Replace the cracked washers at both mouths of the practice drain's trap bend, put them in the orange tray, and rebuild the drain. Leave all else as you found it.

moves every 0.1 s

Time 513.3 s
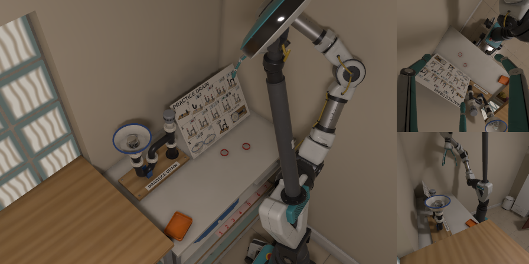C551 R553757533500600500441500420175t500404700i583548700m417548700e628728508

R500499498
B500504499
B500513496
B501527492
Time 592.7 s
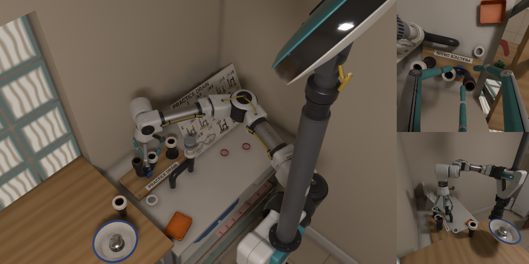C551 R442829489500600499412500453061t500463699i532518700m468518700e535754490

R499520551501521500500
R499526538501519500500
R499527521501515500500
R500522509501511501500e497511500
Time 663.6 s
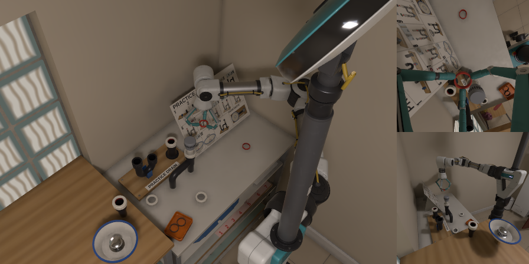C551 R496820520501600500480500402034t500476667i521513668m480511667e586748501

R435502478500505501500e442497499
R436502478500505501500e441497495
R435502478500505501500
R436501478501505501500
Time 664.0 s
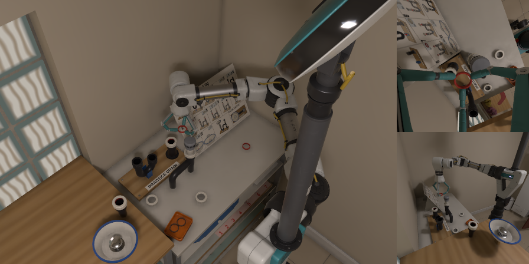C551 R474821513500600499474499403034t500476667i521513668m480511667e564746499

R436503478501504500500
R437509479501505500500
R440517480500505501500e440510479
R451532483500506501500
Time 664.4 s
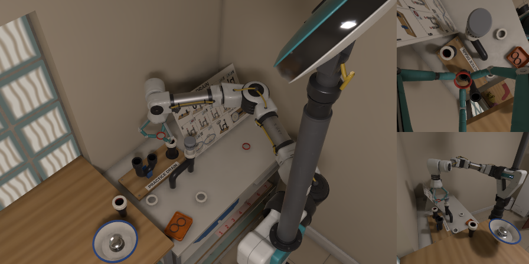C551 R451825506501600499468500405034t500476667i521513668m480511667e542748493

R464545487501506501500
R479555492501506501500
R490556496501505501500
R497547498e494524498
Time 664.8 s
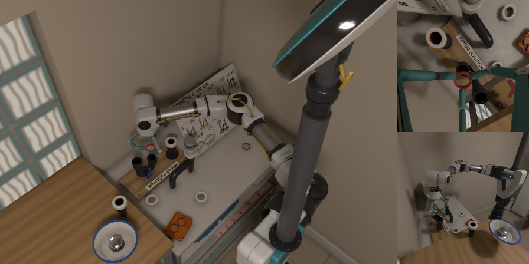C551 R441842502501600500462500408034t500476667i521513668m480511667e532757489

R500534499500502501500i496495497m504499498
R500518499
hold
hold
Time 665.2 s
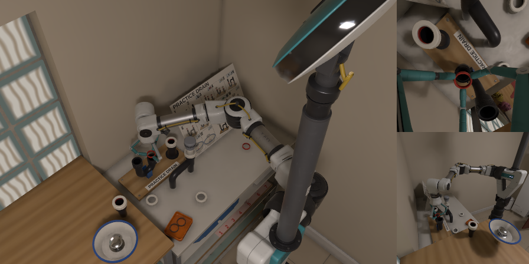C551 R441852503500600499460499408034t500476667i522512667m481511667e531761489

Ri495497498
Rm502498500
hold
hold
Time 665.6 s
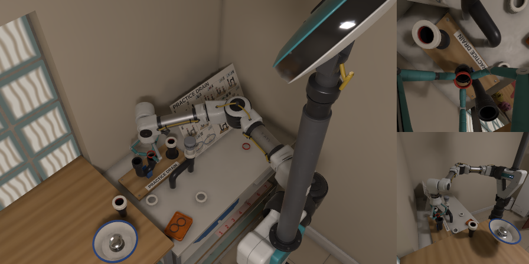C551 R441852503500600500460499408035t500476666i521512667m480511668e531761489

R501505498501501500500
R501512498
R501514498
R500511498
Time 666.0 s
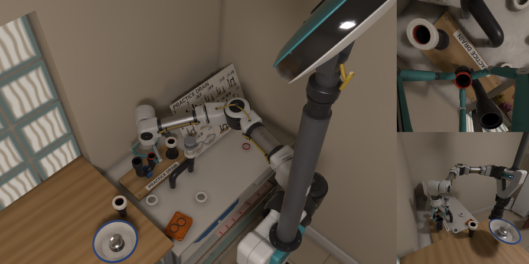C551 R441856502500600500459500409035t500476666i521512667m480511668e531763489

R500506498m503498498
hold
hold
hold
hold
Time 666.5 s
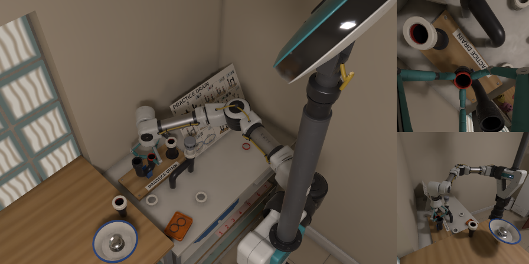C551 R441857502500600500459500409034t500476666i521512667m480511667e531764488

Rt500502499i498498499m502499499
Rt500501500i500500501m500500501
Rt500499500i501500500m499500500
Rt500498500i502501500m498501500
Rt500498500i502501500m498501500
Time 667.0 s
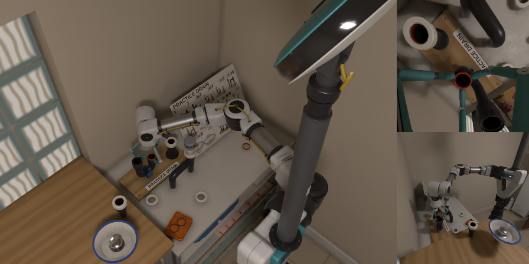C551 R441857502500600500459500409037t500474667i522513667m479511667e531764488

Rt500497500i503502501m497502500
Rt500496504i506503503m495503502
Rt500496503i507504503
Rt500498501m497502501
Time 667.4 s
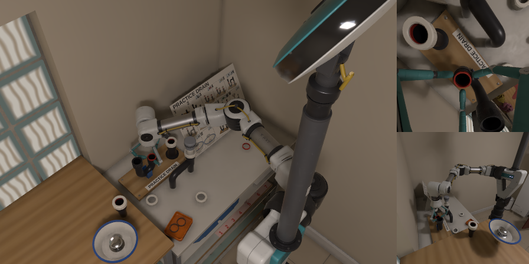C551 R441857502500600500459500409048t500469670i527516669m474514669e531764488

Ri501500500
R501492499i499499500
R501481499
R500466499
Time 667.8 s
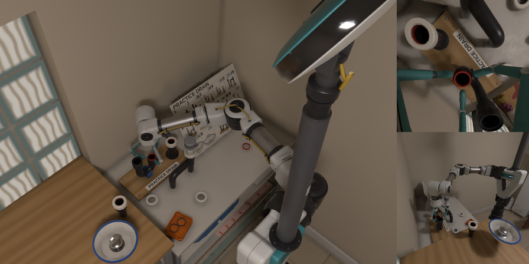C551 R442855502500600500459500409049t500469669i528516669m473515669e532763489

R500451498i499500500e501476500
R500441498e501471499
R500435498e500467497
R502433498
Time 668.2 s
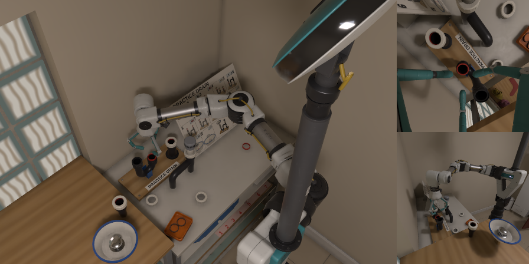C551 R441836502499600500459500409049t500469669i527516669m473515669e533753489

R503432499
R510438501
R520449504
R533467509e529484511
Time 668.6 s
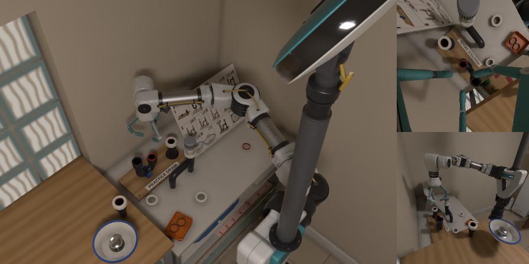C551 R444815503499600500459500409049t500469669i527516669m473515669e536744489

R546486513e543491517
R555503516
R559513517
R560519517
